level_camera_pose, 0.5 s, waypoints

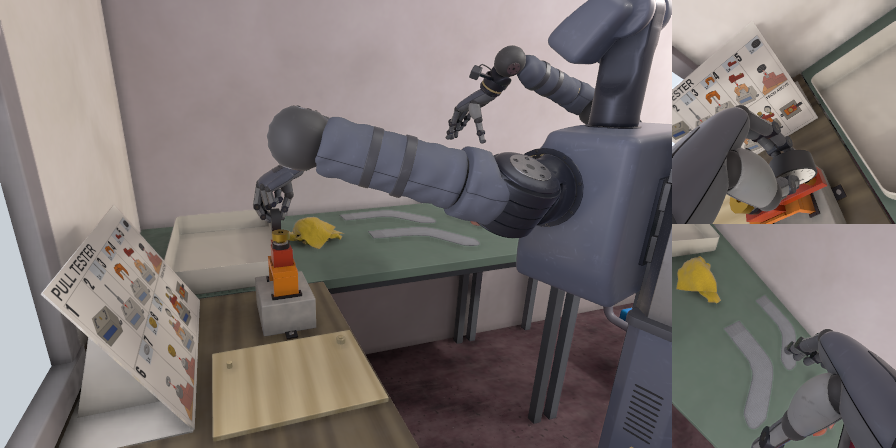R 366 139 1172, 0 100 0, -54 0 84, 96, tips 15 -12 123, 21 106 124, 4 106 125, -13 107 122, -28 104 102. L -149 284 913, -5 100 5, 95 4 31, 15, tips 13 -29 124, 24 -58 125, 6 -59 125, -10 -43 56, -22 -42 51. Base. Camera 505, 0 32 95, 100 1 0
R591535543500600500446500584096t500500500i500500500m500500500r500500500l500500500 L463571478495600505595504531015t500500500i500500500m500500500r500500500l500500500 B500500500

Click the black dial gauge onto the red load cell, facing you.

L463574478495600504595503531000t506466485i497514494m499518491l501500500
